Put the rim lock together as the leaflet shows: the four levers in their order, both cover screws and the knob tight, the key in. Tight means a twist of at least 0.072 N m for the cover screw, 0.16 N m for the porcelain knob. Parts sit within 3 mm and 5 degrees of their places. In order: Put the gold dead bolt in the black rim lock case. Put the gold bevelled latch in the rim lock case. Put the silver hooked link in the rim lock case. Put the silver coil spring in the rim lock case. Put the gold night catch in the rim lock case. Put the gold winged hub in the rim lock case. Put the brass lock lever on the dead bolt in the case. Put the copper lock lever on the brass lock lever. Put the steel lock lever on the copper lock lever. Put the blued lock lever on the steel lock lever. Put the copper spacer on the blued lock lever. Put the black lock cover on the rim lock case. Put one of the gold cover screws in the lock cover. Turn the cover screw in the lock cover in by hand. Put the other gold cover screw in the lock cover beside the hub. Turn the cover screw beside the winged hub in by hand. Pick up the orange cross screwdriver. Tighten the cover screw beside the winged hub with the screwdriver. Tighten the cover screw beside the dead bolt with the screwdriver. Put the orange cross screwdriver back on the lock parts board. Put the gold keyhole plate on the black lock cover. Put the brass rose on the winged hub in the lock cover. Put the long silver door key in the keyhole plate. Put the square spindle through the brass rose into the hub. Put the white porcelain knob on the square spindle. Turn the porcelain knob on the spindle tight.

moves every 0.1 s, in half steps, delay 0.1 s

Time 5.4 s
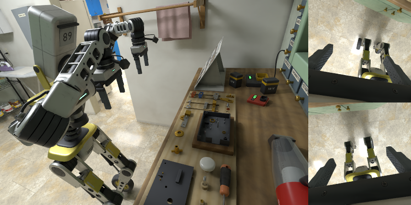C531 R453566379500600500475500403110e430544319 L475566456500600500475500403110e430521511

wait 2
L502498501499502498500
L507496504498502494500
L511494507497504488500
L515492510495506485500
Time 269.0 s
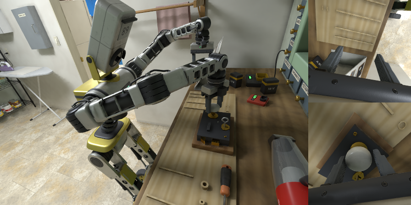C531 R553603396500600500587500550057e492548357 L555577463500600500408500540070e510542515

R500500500500386500500
R500500500500386500500
R500500500500386500500
R500500500500386500500
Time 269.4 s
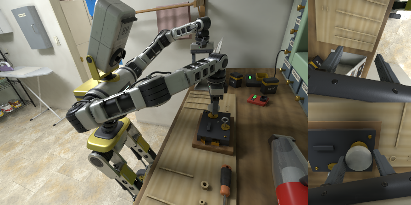C531 R553603396500600500508500600057e493550356 L555577463500600500408500540070e510542515

R500500500500386500500
R500500500500386500500
R500500500500386500500
R500502500500386500500
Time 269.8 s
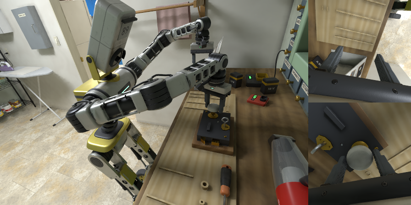C531 R553603396500600500429500571057e493552355 L555577463500600500408500540070e510542515

R500502500500386500500
R500500500500386500500
R500498500500386500500
R500500500500386500500
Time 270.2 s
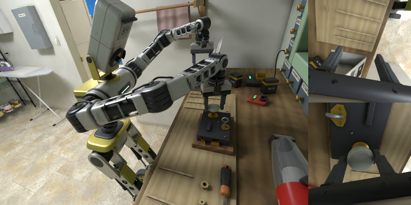C531 R553603396500600500400500492057e494554355 L555577463500600500408500540070e510542515

R500500500500386500500
R500500500500386500500
R500500500500386500500
R500500500500386500500
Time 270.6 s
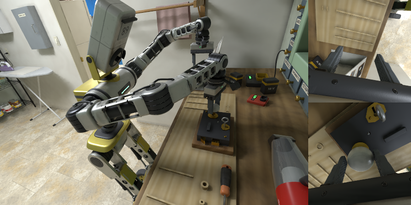C531 R553603396500600500441500419057e494556355 L555577463500600500408500540070e510542515

R500500500500386500500
R500500500500402500460
R500502500500482500460
R500500500500568500490e499490503
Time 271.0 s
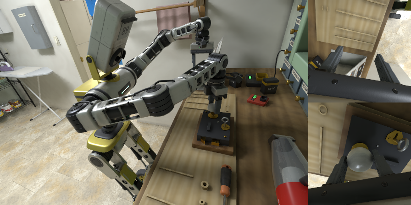C531 R553603396500600500511500401053e494557355 L555577463500600500408500540070e510542515

R500500500500608500490
R501500502500616500490
R501500502500616500500
R501500502500616500500
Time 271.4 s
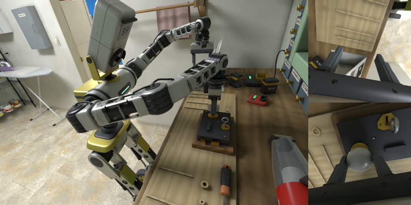C531 R553603396500600500454500411050e494556355 L555577463500600500408500540070e510542515

R501502502500616500500
R501502504502616499500
R501500504502616499500
R501500504502616499500
